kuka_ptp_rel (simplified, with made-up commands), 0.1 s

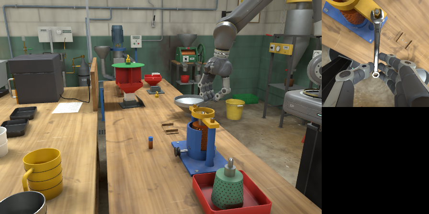R joints 56 5 20 130 -19 45 25, 380 -253 195, 6 -11 -99, 38 -92 12, 7, tips 0 -14 174, 30 16 178, 0 16 178, -30 20 179. Torso joints 813. Camera 982 649 486, -35 -89 -30, -93 37 0

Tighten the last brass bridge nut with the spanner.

PTP_REL {A1 -1.03, A2 -0.12, A3 0.18, A4 0.15, A5 -1.25, A6 0.94, A7 4.65}
GRIP(0.0)
